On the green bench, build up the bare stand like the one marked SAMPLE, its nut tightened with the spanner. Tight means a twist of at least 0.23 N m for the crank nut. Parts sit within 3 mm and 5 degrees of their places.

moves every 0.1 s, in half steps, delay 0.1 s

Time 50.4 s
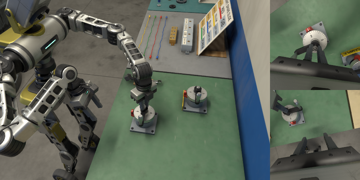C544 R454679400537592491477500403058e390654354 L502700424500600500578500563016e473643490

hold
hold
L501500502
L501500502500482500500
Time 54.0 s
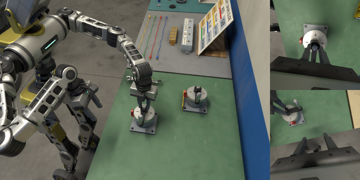C544 R454679400537592491477500403058e390654354 L502700423500600499594500465027e472646489

hold
L502500499500500500500
hold
L502500499500516500500
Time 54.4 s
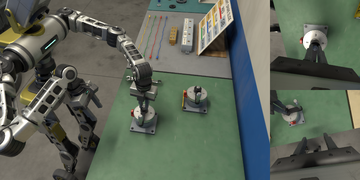C544 R454679400537592491477500403058e390654354 L502700423500600500593500464016e472646489

L502500499500558500500
L502500499500592500500
L502500499500604500500
L502500499500606500500
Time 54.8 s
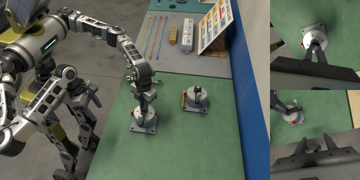C544 R454679400537592491477500403058e390654354 L502700423500600500566500425016e472646489

L502500499500606500500
L504500498500608500500
L504500498500608500500
L504500498497606499500
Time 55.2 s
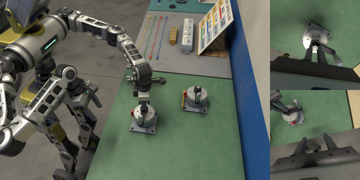C544 R454679400537592491477500403058e390654354 L502700424499600500491500400016e472645489

L504500498497606499500
L503500496499608498500
L503500496500608500500
L503500496498606501500
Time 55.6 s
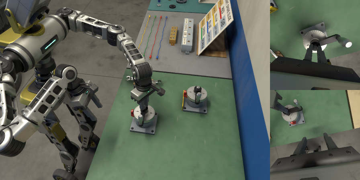C544 R454679400537592491477500403058e390654354 L502700424500600500416500446016e472644489

L503500496497606499500
L502500495497608499500
L502500495498608501500
L500500496498606501500
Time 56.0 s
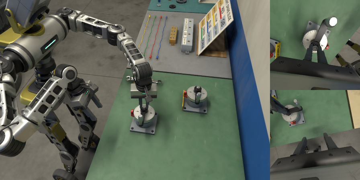C544 R454679400537592491477500403058e390654354 L502700424500600500401500513016e473644490

L500500496498606501500
L500500496500608500500
L500500496498608501500
L498500496498608501500
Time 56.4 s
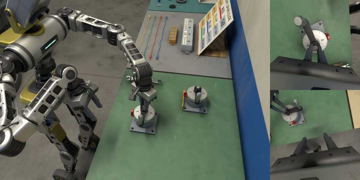C544 R454679400537592491477500403058e390654354 L502700424500600500441500581016e473643489

L498500496500608500500
L498500496500606500500
L498500496498606501500
L499500498500606500500
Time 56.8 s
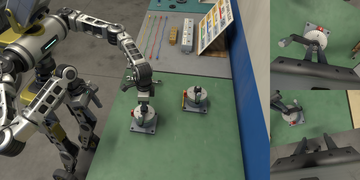C544 R454679400537592491477500403058e390654354 L502700424500600500528500596016e473643490

L499500498500606500500
L499500498500588500500
L499500498500548500500
hold
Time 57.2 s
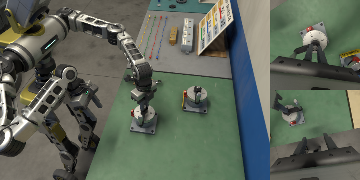C544 R454679400537592491477500403058e390654354 L502700423500600500578500563016e473643490

hold
L500500500500500500511
hold
hold
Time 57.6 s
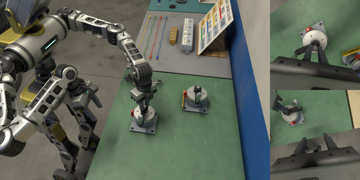C544 R454679400537592491477500403058e390654354 L502700423500600500578500562028e473643490

hold
L500500500500496500500
L500500500500464500500
L500500500500422500500
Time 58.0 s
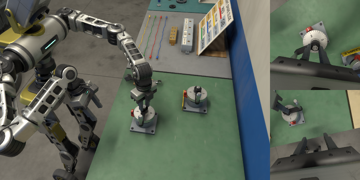C544 R454679400537592491477500403058e390654354 L502700423500600500575500566027e473643490

L500500500500400500500
L500502500500394500500e498508501
L500502500500394500500
L500500500500394500500
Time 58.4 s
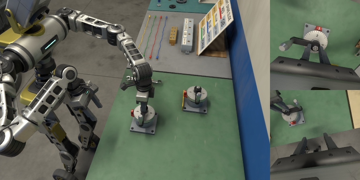C544 R454679400537592491477500403058e390654354 L502700423500600500500500600027e472644489

L500498500498394501500
L500500500498396501500
L501500502500396500500
L500500500502394499500
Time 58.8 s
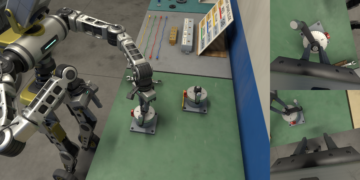C544 R454679400537592491477500403058e390654354 L502700423500600499428500569027e472644489

L500500500500394500500
L500500500500394500500
L500500500500394500500
L500500500500396500500
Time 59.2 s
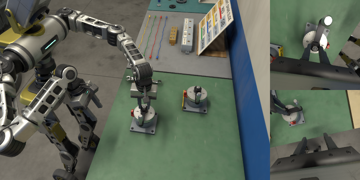C544 R454679400537592491477500403058e390654354 L502700423500600500400500496027e472644489

L500500500500396500500
L500500500500394500500
L500500500500394500500
L500500500500396500500e499510498
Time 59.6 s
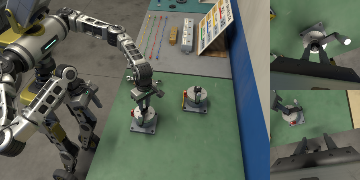C544 R454679400537592491477500403058e390654354 L502700423500600499434499425027e472644489

L500502500500396500500
L500502500500394500500
L500500500500394500500
L500500500500394500500
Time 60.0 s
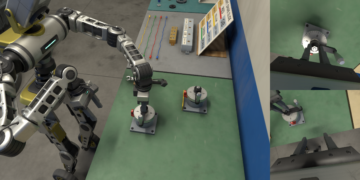C544 R454679400537592491477500403058e390654354 L502700423500600499498499400027e472646489

L500500500500394500500
L498500501500396500500
L498500501500396500500
L500500500500398500500
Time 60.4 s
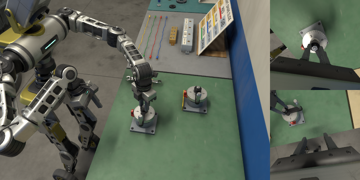C544 R454679400537592491477500403058e390654354 L502700423500600499571499429027e472646490

L500500500501430502500
L500500500501472502500
hold
hold
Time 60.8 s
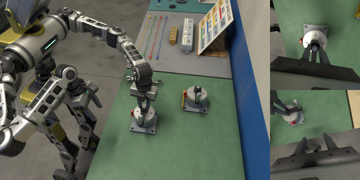C544 R454679400537592491477500403058e390654354 L502700423499600500593500464027e472647489

L500500500500502500473
hold
hold
hold
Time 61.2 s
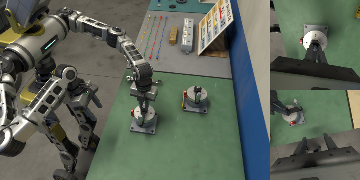C544 R454679400537592491477500403058e390654354 L502700423499600500593500463017e472647489

L502500499499516498500
L502500499499558498500
L502500499500592500500
L502500499500602500500
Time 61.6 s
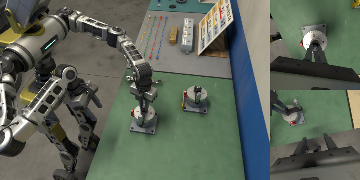C544 R454679400537592491477500403058e390654354 L502700424499600500572500430016e472646489

L502500499500604500500
L502500499499606498500
L502500499499606498500
L502500499500606500500
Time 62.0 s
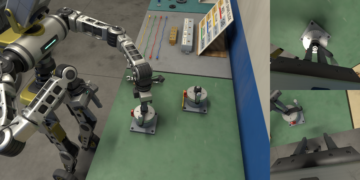C544 R454679400537592491477500403058e390654354 L502700424500600500500500400016e472646490

L501500497500606500500
L501500497500604500500
L501500497500604500500
L501500497500606500500
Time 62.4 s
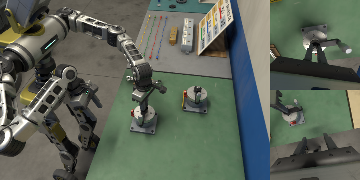C544 R454679400537592491477500403058e390654354 L502700424500600500428500430016e472645489

L501500497498606501500
L501500497498606501500
L501500497498606501500
L501500497498606501500
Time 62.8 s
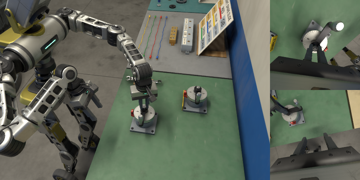C544 R454679400537592491477500403058e390654354 L502700424500600500400500494016e472644489

L501500497498604501500
L500500496500604500500
L500500496500606500500
L500500496498606501500
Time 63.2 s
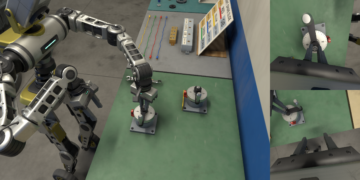C544 R454679400537592491477500403058e390654354 L502700424500600500426500567016e472644489

L501500497498606501500
L501500497498606501500
L499500498498606501500
L499500498498606501500
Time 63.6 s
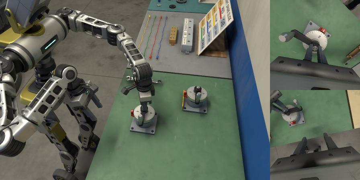C544 R454679400537592491477500403058e390654354 L502700424500600500507500600016e473643489

L499500498500606500500
L499500498500606500500
L499500498500590500500
L499500498500548500500
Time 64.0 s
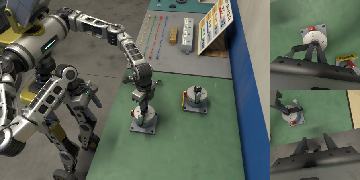C544 R454679400537592491477500403058e390654354 L502700424500600500574500567016e473643489

hold
hold
L499500498498500501511
hold
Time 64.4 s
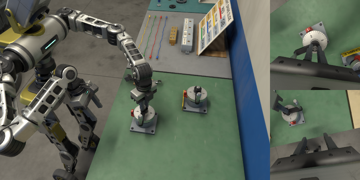C544 R454679400537592491477500403058e390654354 L502700424500600500578500563016e472643489

hold
hold
L503500501500498500500
L503502501500464500500
L501502502500422500500
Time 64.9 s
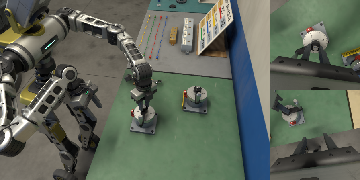C544 R454679400537592491477500403058e390654354 L502700423500600499577501563027e473643489

L498500501500400500500
L498502501500394500500
L500502500500394500500
L500500500500394500500
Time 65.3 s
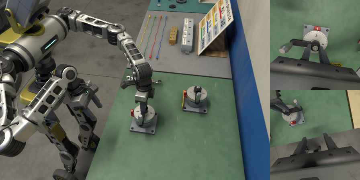C544 R454679400537592491477500403058e390654354 L502700423500600499519501598027e473643490

L499500498500394500500e497510499
L499500498500396500500
L500500500500396500500
L500502500500394500500
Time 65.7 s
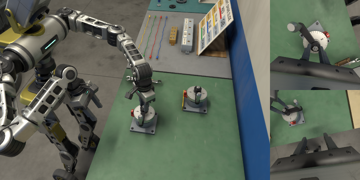C544 R454679400537592491477500403058e390654354 L502700423500600500435500576027e472644489

L500502500500394500500
L500500500498394501500
L501500502500394500500
L501500502500396500500
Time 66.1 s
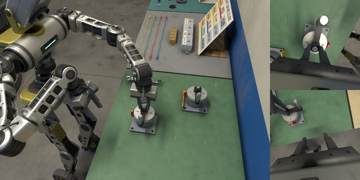C544 R454679400537592491477500403058e390654354 L502700423500600499401500515027e472645489

L500500500500396500500
L500500500500394500500
L500500500500394500500
L498500501500394500500
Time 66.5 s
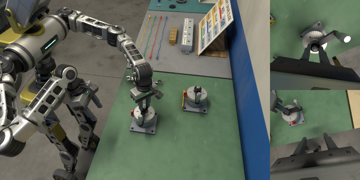C544 R454679400537592491477500403058e390654354 L502700423500600499420500439028e472645489

L498502501500394500500
L500502500500396500500
L500500500500396500500
L499500498500394500500
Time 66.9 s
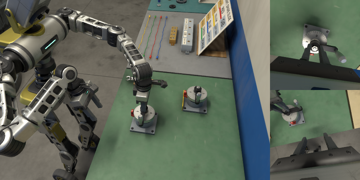C544 R454679400537592491477500403058e390654354 L502700423500600499488499401027e472645490

L500500500500394500500
L500500500500394500500
L500500500500394500500
L500500500500398500500
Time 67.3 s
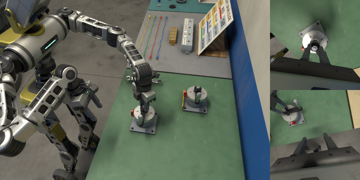C544 R454679400537592491477500403058e390654354 L502700423500600500564500423027e472646489

L500502500500432500500
L500502500500474500500
hold
hold
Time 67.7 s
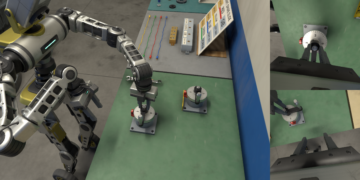C544 R454679400537592491477500403058e390654354 L502700423500600500593500464027e472646489

L500500500500500500496
hold
L500500500500500500496
hold
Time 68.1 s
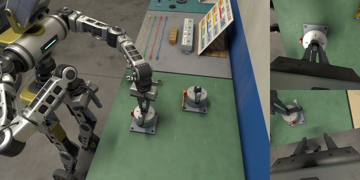C544 R454679400537592491477500403058e390654354 L502700423500600500593500464019e472646489

L500500500500500500496
hold
L502500499500500500496
hold
L502500499500518500500
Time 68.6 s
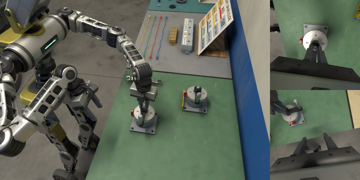C544 R454679400537592491477500403058e390654354 L502700423500600500593500464017e472646489

L502500499500560500500
L502500499500594500500
L502500499499606498500
L502500499497608499500
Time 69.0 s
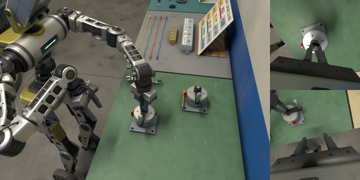C544 R454679400537592491477500403058e390654354 L502700423500600500565500424017e472646489

L502500499498610501500
L504500498500610500500
L504502498499610498500
L504502498499608498500
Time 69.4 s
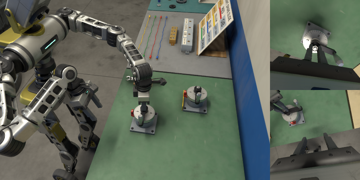C544 R454679400537592491477500403058e390654354 L502700424500600500478500402017e472645489

L504502498497608499500
L503502496498610501500
L503502496500610500500
L503502496499610498500
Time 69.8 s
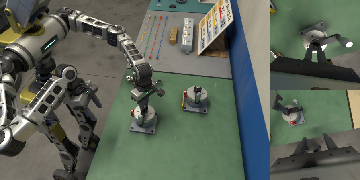C544 R454679400537592491477500403058e390654354 L502700424499600500419500441017e472645489

L503502496497610499500
L502502495498608501500
L502502495498608501500
L500502496498610501500
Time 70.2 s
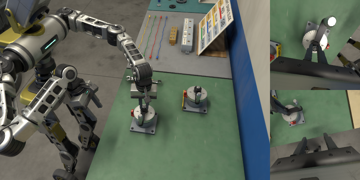C544 R454679400537592491477500403058e390654354 L502700424500600500404500529017e472644489

L500502496498610501500
L500502496498610501500
L500502496500610500500
L498502496500610500500
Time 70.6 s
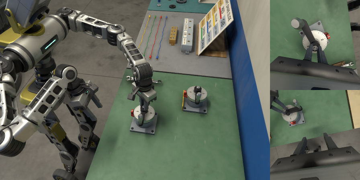C544 R454679400537592491477500403058e390654354 L502700424500600500456500590017e472643489

L498502496498610501500
L498502496498592501500
L501502497498550501500
L499502498500516500496
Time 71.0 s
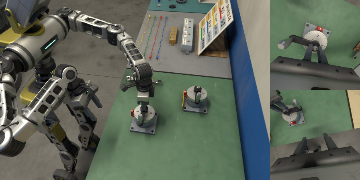C544 R454679400537592491477500403058e390654354 L502700424500600500517500599019e472643489

hold
hold
hold
hold
L499502498500500500517
